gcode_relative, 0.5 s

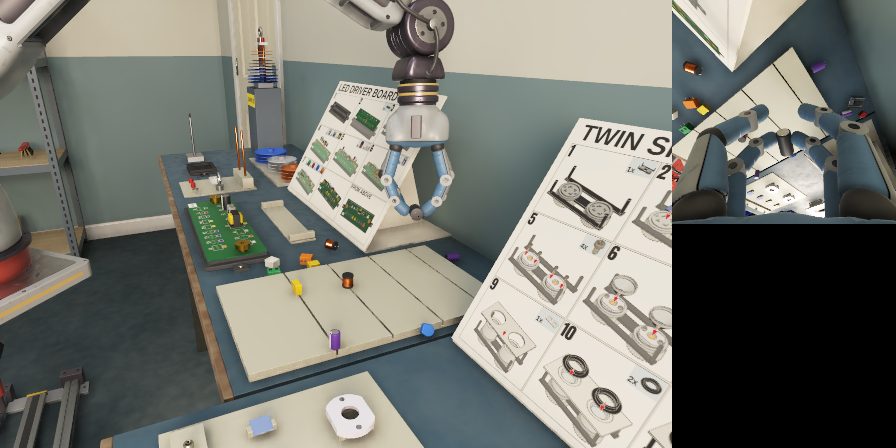R 608 -584 115, -11 -7 -99, 15 -99 5, 31, tips 19 -24 146, 18 24 147, -18 15 147, -18 -15 147. Base. Camera -45 -692 339, 87 32 -37, 35 -94 0

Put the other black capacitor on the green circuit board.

G91 G1 X-17.2 Y3.6 Z0.8 A7.0 B18.5 C37.5 S31.1
